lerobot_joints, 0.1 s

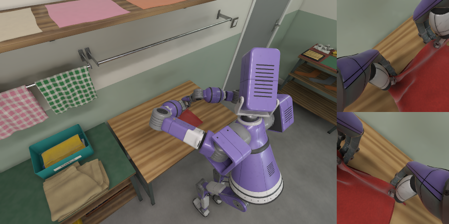R joints 81 29 -68 95 33 -78 57, 563 -66 63, -8 -1 -100, 100 5 -8, 0, tips 17 44 122, 22 58 126, 4 57 125, -13 51 122. L joints 120 29 -122 100 50 -53 89, 547 77 65, -7 0 -100, -100 6 7, 0, tips 14 -46 121, 20 -58 125, 4 -57 125, -13 -53 122. Torso joints 439. Base. Camera -84 598 1052, 52 -40 -75, -59 -81 2
{"right_j1.pos": 80.6, "right_j2.pos": 28.7, "right_j3.pos": -67.7, "right_j4.pos": 95.4, "right_j5.pos": 33.3, "right_j6.pos": -78.2, "right_j7.pos": 57.3, "right_grip.pos": 0, "right_thumb_x.pos": 16.5, "right_thumb_y.pos": 43.7, "right_thumb_z.pos": 121.7, "right_index_x.pos": 22.0, "right_index_y.pos": 58.3, "right_index_z.pos": 125.8, "right_middle_x.pos": 3.7, "right_middle_y.pos": 57.3, "right_middle_z.pos": 124.9, "right_ring_x.pos": -12.5, "right_ring_y.pos": 51.1, "right_ring_z.pos": 121.7, "left_j1.pos": 120.2, "left_j2.pos": 29.1, "left_j3.pos": -122.3, "left_j4.pos": 100.5, "left_j5.pos": 50.3, "left_j6.pos": -52.6, "left_j7.pos": 89.3, "left_grip.pos": 0, "left_thumb_x.pos": 14.1, "left_thumb_y.pos": -45.5, "left_thumb_z.pos": 121.2, "left_index_x.pos": 20.5, "left_index_y.pos": -58.1, "left_index_z.pos": 125.1, "left_middle_x.pos": 3.8, "left_middle_y.pos": -57.4, "left_middle_z.pos": 125.3, "left_ring_x.pos": -12.9, "left_ring_y.pos": -52.9, "left_ring_z.pos": 122.2, "t1.pos": 438.6, "forward.pos": 0.0, "left.pos": 0.0, "turn_left.pos": 0.0}

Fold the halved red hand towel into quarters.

{"right_j1.pos": 80.4, "right_j2.pos": 29.2, "right_j3.pos": -67.6, "right_j4.pos": 96.6, "right_j5.pos": 32.8, "right_j6.pos": -78.5, "right_j7.pos": 57.7, "right_grip.pos": 0, "right_thumb_x.pos": 19.7, "right_thumb_y.pos": 71.7, "right_thumb_z.pos": 106.1, "right_index_x.pos": 19.6, "right_index_y.pos": 34.8, "right_index_z.pos": 114.7, "right_middle_x.pos": 4.6, "right_middle_y.pos": 45.9, "right_middle_z.pos": 119.5, "right_ring_x.pos": -12.5, "right_ring_y.pos": 51.3, "right_ring_z.pos": 121.7, "left_j1.pos": 120.3, "left_j2.pos": 29.3, "left_j3.pos": -122.4, "left_j4.pos": 101.7, "left_j5.pos": 49.1, "left_j6.pos": -53.9, "left_j7.pos": 90.8, "left_grip.pos": 0, "left_thumb_x.pos": 19.9, "left_thumb_y.pos": -73.8, "left_thumb_z.pos": 104.5, "left_index_x.pos": 19.5, "left_index_y.pos": -37.5, "left_index_z.pos": 115.8, "left_middle_x.pos": 5.0, "left_middle_y.pos": -46.5, "left_middle_z.pos": 119.8, "left_ring_x.pos": -12.8, "left_ring_y.pos": -52.7, "left_ring_z.pos": 122.0, "t1.pos": 438.6, "forward.pos": 0.1, "left.pos": 0.0, "turn_left.pos": 0.0}
